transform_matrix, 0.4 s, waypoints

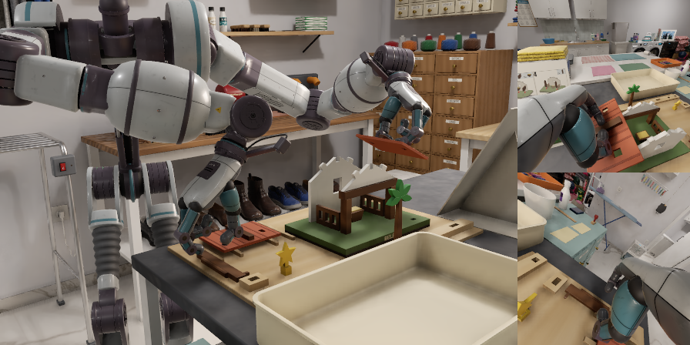R 670 136 43, 0 1 -100, 43 -90 -1, 23, tips 24 28 134, 25 89 136, 9 54 93. L 509 592 168, 18 -47 -86, -93 -37 0, 1, tips 24 -41 134, 27 -71 136, 9 -55 81. Camera 1518 12 396, -94 24 -24, 26 97 -3
right matrix: 0.902 0.431 0.000 0.670 0.431 -0.902 0.013 0.136 0.005 -0.011 -1.000 0.043; gripper: 0.023; thumb: 0.024 0.028 0.134; index: 0.025 0.089 0.136; middle: 0.009 0.054 0.093
left matrix: 0.319 -0.930 0.180 0.509 -0.804 -0.366 -0.469 0.592 0.502 0.005 -0.865 0.168; gripper: 0.001; thumb: 0.024 -0.041 0.134; index: 0.027 -0.071 0.136; middle: 0.009 -0.055 0.081

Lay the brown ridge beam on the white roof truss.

right matrix: 0.928 0.373 0.007 0.682 0.373 -0.928 0.000 0.141 0.006 0.003 -1.000 0.041; index: 0.025 0.088 0.136
left matrix: 0.318 -0.931 0.181 0.509 -0.803 -0.366 -0.469 0.591 0.503 0.004 -0.864 0.169; gripper: 0.000; thumb: 0.025 -0.045 0.132; index: 0.028 -0.067 0.133
